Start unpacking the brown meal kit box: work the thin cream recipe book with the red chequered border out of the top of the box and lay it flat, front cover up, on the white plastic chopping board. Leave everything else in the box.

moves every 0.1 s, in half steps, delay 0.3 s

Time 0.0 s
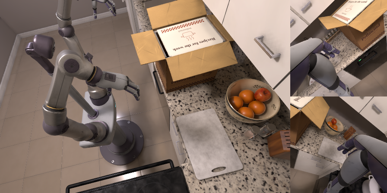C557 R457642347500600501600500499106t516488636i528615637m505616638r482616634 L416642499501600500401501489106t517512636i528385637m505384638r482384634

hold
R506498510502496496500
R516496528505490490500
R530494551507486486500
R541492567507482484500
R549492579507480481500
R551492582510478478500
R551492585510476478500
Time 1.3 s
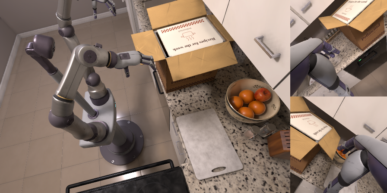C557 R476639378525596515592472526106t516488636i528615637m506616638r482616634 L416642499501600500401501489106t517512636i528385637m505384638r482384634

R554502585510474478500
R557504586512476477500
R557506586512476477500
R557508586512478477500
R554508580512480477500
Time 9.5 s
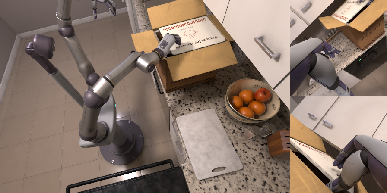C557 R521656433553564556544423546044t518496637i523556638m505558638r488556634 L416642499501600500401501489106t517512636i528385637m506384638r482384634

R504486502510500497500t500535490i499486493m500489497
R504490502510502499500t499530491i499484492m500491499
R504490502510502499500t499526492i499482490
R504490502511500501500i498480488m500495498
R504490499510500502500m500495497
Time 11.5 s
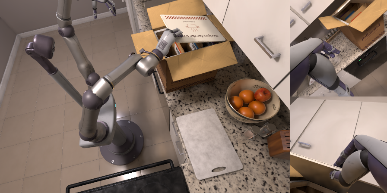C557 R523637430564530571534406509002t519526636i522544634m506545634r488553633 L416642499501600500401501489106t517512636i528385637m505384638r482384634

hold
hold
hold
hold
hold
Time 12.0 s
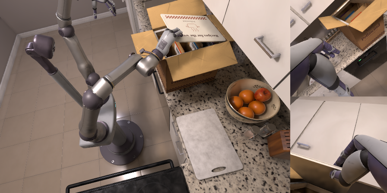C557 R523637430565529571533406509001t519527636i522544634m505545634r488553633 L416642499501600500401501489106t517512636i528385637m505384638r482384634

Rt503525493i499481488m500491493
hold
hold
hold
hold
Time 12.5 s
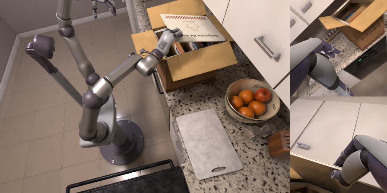C557 R523637430564529571533406509001t519527636i522544634m506545634r488553633 L416642499501600500401501489106t517512636i528385637m505384638r482384634

hold
Rm500490493
hold
hold
hold
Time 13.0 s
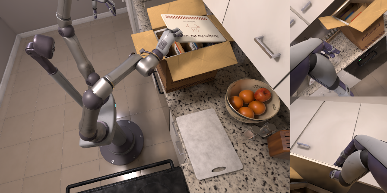C557 R523637430564530571533406509001t519526636i522544634m506545633r488553633 L416642499501600500401501489106t517512636i528385637m505384638r482384634

hold
Rm500490492
hold
hold
R489486496504502492500
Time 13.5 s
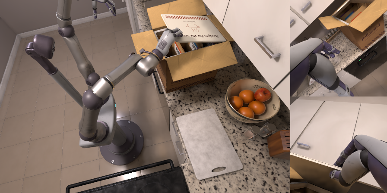C557 R523637430564530571533406509001t519526636i522544634m505544634r488553633 L416642499501600500401501489106t517512636i528385637m505384638r482384634

R479470491506502485500t503525493i499481488m500489491
R470458486506502479500
R465450483506504476500
R462450480505506475500
R464452470505506478500i498479486
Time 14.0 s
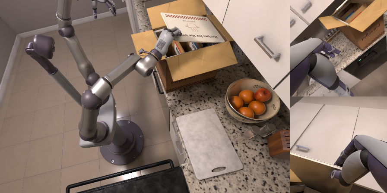C557 R521634429567525570528404507001t520526636i522544634m505544633r488553633 L416642499501600500401501489106t517512636i528385637m506384638r482384634

R468460459504508481500
R470468446504512483500t499524494i498478486m500492494
R476478431502516487500
R477486414502520490500
R480494405502522493500t498524494i498477485m500493494
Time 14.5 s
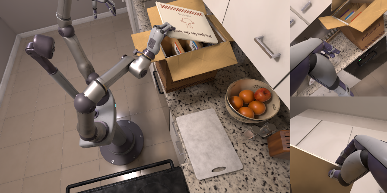C557 R511621421574508567508400502000t522526636i522545634m505542631r488553633 L416642499501600500401501489106t517512636i528385637m506384638r482384634

R483500402502524496500
R488506403500526497500
R495510405500528500500
R503518408501530502500
R506526408500530503500t497524493i498476484
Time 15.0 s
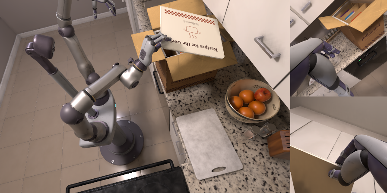C557 R506618398585501552501400500000t522526636i522545634m506541631r488553633 L416642499501600500401501489106t517512636i528385637m506384638r482384634

R513534410498532504500
R519540411498534504500
R523546415500534506500
R525546416501534504500
R526548420501534507500
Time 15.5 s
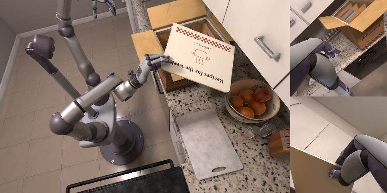C557 R507624371596503527503400500000t522526636i522545634m505541631r488553633 L416642499501600500401501489106t517512636i528385637m506384638r482384634

R529552426501536507500
R529556439502534506500t496524494m500494495
R534564450504534507500
R536570462505532506500
R539576475506532508500
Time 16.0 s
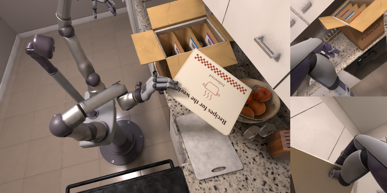C557 R514637348599509496509400498000t522526636i522545634m506541631r488553633 L416642499501600500401501489106t517512636i528385637m505384638r482384634

R541582489506532508500
R543588501506530508500t496525493i498475483
R546592508508528506500
R546594511508526506500
R546592514506524508500
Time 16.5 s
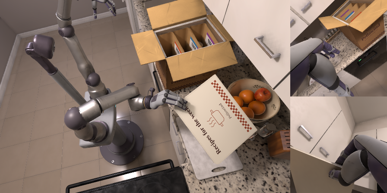C557 R523657337593518468515402489001t521526636i522545634m506542631r488553633 L416642499501600500401501489106t517512636i528385637m506384638r482384634

R542588512507522505500
R535572510506520500500
R525552508504514499500
R512526505502508499500
hold
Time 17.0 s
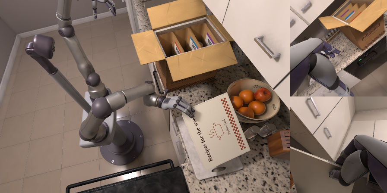C557 R535682338582527449518404478001t521526636i522545634m506542631r488553633 L416642499501600500401501489106t517512636i528385637m505384638r482384634

R500500500
Rt496525493i498475482m500494496
R500502500
R500516503502500499500
R498532507503502497500
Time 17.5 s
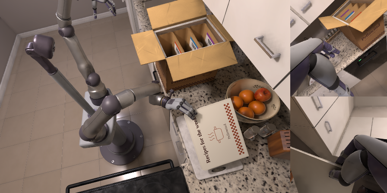C557 R538689339578528443516404475001t521526636i522545634m506542631r488553633 L416642499501600500401501489106t517512636i528385637m505384638r482384634

R496548508504502499500
R496560508504502502500
R496566511504504502500
R496566514504504499500
R494564515503502500500
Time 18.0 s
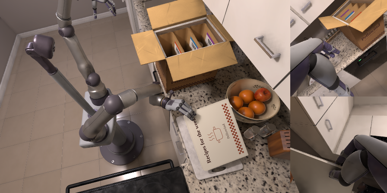C557 R537696340577529444516405473001t521526636i522544634m506542632r488553633 L416642499501600500401501489106t517512636i528385637m506384638r482384634

R494568515
R494568518503500503500
R494566518504500505500
R494560518504500507500t499528492
R496556514502498509500
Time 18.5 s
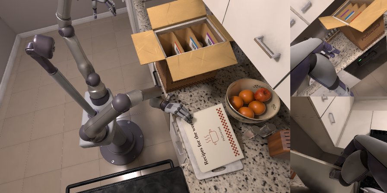C557 R536714344576532443516406469001t519525636i522543633m505542632r488553633 L416642499501600500401501489106t517512636i528385637m506384638r482384634

R496544508503498510500
R498534504506498513500
R500520503505500512500
R500508500504500507500
hold
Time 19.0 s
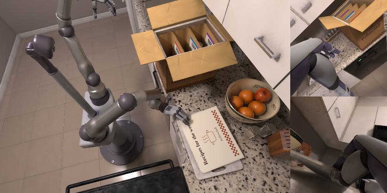C557 R535730348574538445523408467001t518524636i522541632m505542631r488553633 L416642499501600500401501489106t517512636i528385637m505384638r482384634

hold
R501508502505498512500t500521496i499483489m500496497
R501514502508498522500t500508499i500494497m500499499
R501514502509498526500t500500499i500501500m500501500r500501500
R501512502511496525500t500501499i500502500m500501500r500502500
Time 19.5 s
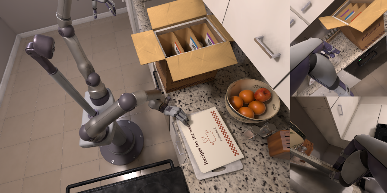C557 R535733348572542445527410466002t518523636i522541632m506542631r488553633 L416642499501600500401501489106t517512636i528385637m506384638r482384634

R498508501510496521500t500502499m500502500r500503500
R497506503507498518500t499501500i500501500m500502500r500503500
R498506504505498512500t499499500i501508501m500508502r499507500
R498502504504498507500t498497500i502527502m500528506r498518501
R494500505502500506500t497493500i503537502m500532504r498522501
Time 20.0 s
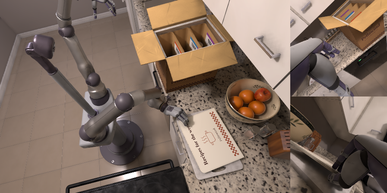C557 R534737349564558450544419462011t519518636i522545634m506545631r488555633 L416642499501600500401501489106t517512636i528385637m505384638r482384634

R492500509t497492500i502522502m500520502r499516500
R488500510i501510501m500511501r499509499
R482502513500500503500t498493500i500501501
R479502518501500504500i500501501r500502500
R479498518501500504500
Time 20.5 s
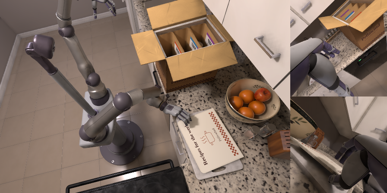C557 R533737351561562451548422461046t516516636i525579637m506576636r486579634 L416642499501600500401501489106t517512636i528385637m506384638r482384634

R483484511500498503500t500493500
R488464505501494502500
R487444498503494500500t501501501
R482430489503492503500t501506501
R478424477501490504500t501508500
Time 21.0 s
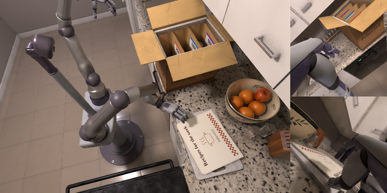C557 R528735354560564452551423461055t515509636i525580638m506580638r485581634 L416642499501600500401501489106t517512636i528385637m506384638r482384634

R474422467502490506500t501507500
R473424462504490505500t500506500
R473424462504488505500t500505500
R475428464504486505500t500505500
R477434467504486505500
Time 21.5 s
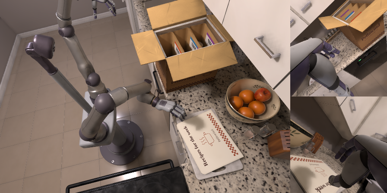C557 R522716349562567459557426464047t516516637i525580638m505580638r485581634 L416642499501600500401501489106t517512636i528385637m506384638r482384634

R482448473504486505500
R486462480504488505500
R492480491503492503500
hold
hold
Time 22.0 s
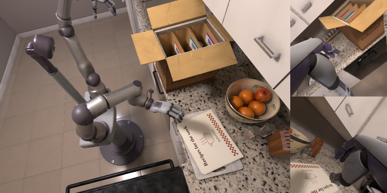C557 R517699341563571469564430469042t517522637i525580638m505580638r485581634 L416642499501600500401501489106t517512636i528385637m505384638r482384634

hold
hold
hold
hold
hold
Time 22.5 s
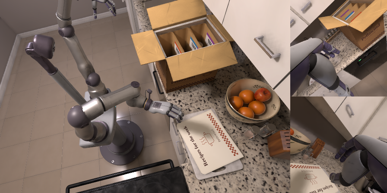C557 R516697341563572471565430470042t517522637i525580638m505580638r485581634 L416642499501600500401501489106t517512636i528385637m505384638r482384634

hold
hold
hold
hold
hold
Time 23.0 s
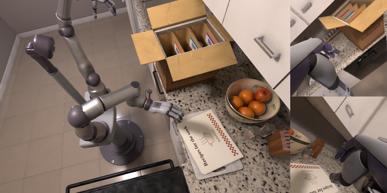C557 R516697341563572471565430470042t517522637i525580638m506580638r485581634 L416642499501600500401501489106t517512636i528385637m505384638r482384634

done
